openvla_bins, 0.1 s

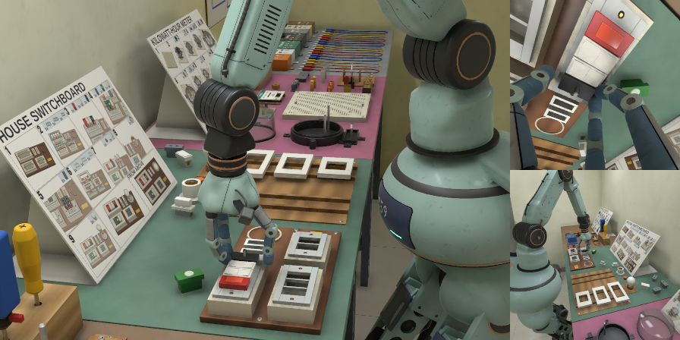R -41 134 1102, 0 90 43, -98 -8 17, 37, tips 0 -63 147, 7 4 148, -7 4 149. Base. Camera 611, -3 -92 -39

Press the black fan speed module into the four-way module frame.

128 128 128 128 128 128 65 128 128 128 129 129 127 127 129 126 128 128 128
